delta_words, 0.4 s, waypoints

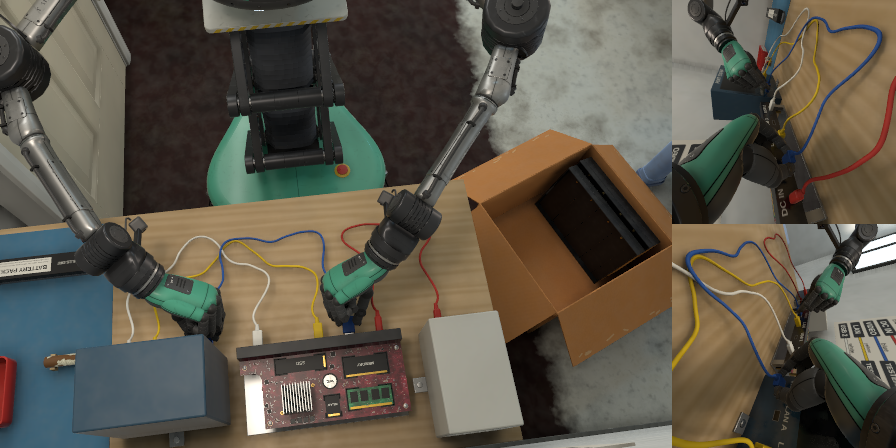R -208 947 191, 9 81 -58, 99 -5 9, 6, tips 13 31 124, 16 59 126, 7 45 63, -10 43 56, -22 42 51. L 20 948 219, 4 81 -59, 99 5 14, 6, tips 13 -30 124, 17 -58 125, 6 -45 63, -10 -43 56, -22 -42 51. Base. Camera 1004, 0 93 38, 100 0 0

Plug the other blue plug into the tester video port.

R right 1 down 1 near 8 tipaway 0 close 6t505537483i506465481m500500500r500501499l500500500 L right 2 down 1 near 8 tipaway 0 close 6t504464484i506534480m500500501r500500499l500499499 B500500500
